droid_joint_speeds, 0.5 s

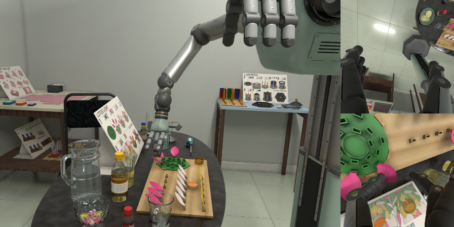R joints 71 68 -121 93 -27 7 42, 418 -375 83, 11 34 -93, 31 88 36, 48, tips 0 -34 145, 23 102 129, 0 32 147, -23 102 130. L joints 4 133 5 124 -69 40 -138, 376 413 550, 0 0 -100, 0 -100 0, 126, tips 0 76 145, 23 -74 147, 0 -74 147, -23 -74 147. Torso joints 882. Base. Camera 537 823 530, -14 -97 -22, -99 13 3

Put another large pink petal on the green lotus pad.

[-0.15, -0.33, 0.22, 0.38, -0.01, -0.72, 0.95, 0.61, 0.000, 0.000, 0.000, 0.000, 0.000, 0.000, 0.000, 0.000, 0.000, 0.000, 0.000, 0.000, 0.00, 0.01, 0.00, 0.00, 0.00, 0.01, 0.00, 0.00, 0.000, 0.000, 0.000, 0.000, 0.000, 0.000, 0.000, 0.000, 0.000, 0.000, 0.000, 0.000, -0.003, 0.000, 0.000, 0.000]
